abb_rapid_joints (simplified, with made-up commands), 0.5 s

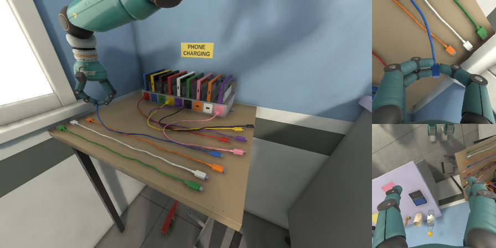R joints 117 52 -54 97 120 -115 -8, 361 -92 447, 0 0 -100, 0 100 0, 126, tips 0 -75 146, 12 74 147, -12 74 147. L joints 92 24 120 104 -81 -73 -147, 267 610 63, -3 13 -99, -81 58 10, 8, tips 0 16 130, 12 -8 130, -12 -11 132. Torso joints 477. Base. Head 46 31. Camera 171 65 254, 60 62 -52, 72 -70 0
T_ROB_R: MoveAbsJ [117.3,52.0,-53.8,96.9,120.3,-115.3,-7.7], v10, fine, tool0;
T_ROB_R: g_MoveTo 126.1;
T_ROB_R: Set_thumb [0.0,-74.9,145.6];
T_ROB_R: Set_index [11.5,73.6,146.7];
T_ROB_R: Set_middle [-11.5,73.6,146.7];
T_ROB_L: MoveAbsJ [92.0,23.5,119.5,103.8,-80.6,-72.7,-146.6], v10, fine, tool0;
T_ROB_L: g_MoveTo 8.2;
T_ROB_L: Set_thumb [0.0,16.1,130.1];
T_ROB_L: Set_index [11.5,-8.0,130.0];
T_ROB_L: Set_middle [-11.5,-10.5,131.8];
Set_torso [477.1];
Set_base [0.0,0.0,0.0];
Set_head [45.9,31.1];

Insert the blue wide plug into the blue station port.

T_ROB_R: MoveAbsJ [117.2,51.9,-53.8,96.8,120.2,-115.2,-7.8], v10, fine, tool0;
T_ROB_L: MoveAbsJ [89.0,12.9,112.9,110.8,-73.9,-78.4,-171.6], v100, fine, tool0;
T_ROB_L: g_MoveTo 0.0;
T_ROB_L: Set_thumb [0.0,2.6,121.8];
T_ROB_L: Set_index [11.5,0.2,124.8];
T_ROB_L: Set_middle [-11.5,2.9,124.3];
Set_base [0.2,0.0,0.0];
Set_head [45.8,31.0];
